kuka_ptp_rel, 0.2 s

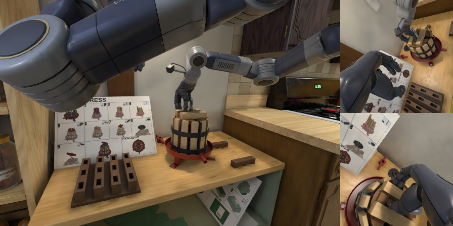R joints -5 68 -75 74 35 -90 71, 512 90 228, -13 -4 -99, 99 -1 -13, 37, tips 15 21 124, 24 73 125, 7 72 125, -10 42 59, -21 40 54. L joints 78 66 -46 107 93 -104 -23, 388 330 402, 0 0 -100, -71 71 0, 33, tips 15 -23 125, 23 -70 125, 6 -71 126, -10 -40 66, -22 -40 59. Torso joints 661. Base. Camera -131 421 383, 90 -38 -23, -38 -92 4

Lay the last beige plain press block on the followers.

R: PTP_REL {A1 -0.27, A2 2.92, A3 1.96, A4 1.01, A5 2.08, A6 -3.18, A7 -0.79}
R: GRIP(38.4)
R: SET_thumb({thumb_x 0.0, thumb_y 2.0, thumb_z 0.1})
R: SET_middle({middle_x 0.0, middle_y 1.0, middle_z 0.3})
R: SET_ring({ring_x 0.0, ring_y -0.7, ring_z 1.8})
L: GRIP(32.6)
